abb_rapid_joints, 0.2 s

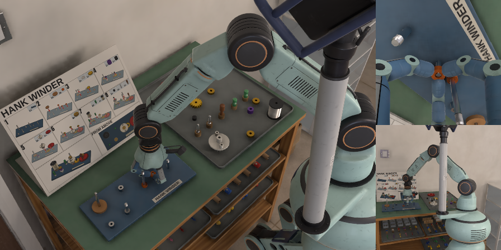R joints -48 39 96 -10 39 -58, 330 397 33, -1 0 -100, -40 92 0, 13, tips 0 -15 132, 12 7 132, -13 7 132. Torso joints 252. Base. Camera -310 821 1162, 49 -43 -76, -66 -75 0
MoveAbsJ [-47.9,39.4,96.1,-10.4,39.2,-57.9], vmax, fine, tool0;
g_MoveTo 12.7;
Set_thumb [0.0,-14.7,131.5];
Set_index [11.8,6.8,132.3];
Set_middle [-12.7,7.5,132.0];
Set_torso [252.3];
Set_base [0.0,0.0,0.0];

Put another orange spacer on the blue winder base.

MoveAbsJ [-47.8,39.7,96.1,-10.4,38.9,-57.9], vmax, fine, tool0;
g_MoveTo 0.0;
Set_thumb [0.0,-12.2,130.2];
Set_index [5.2,4.3,128.7];
Set_middle [-6.7,5.0,128.6];
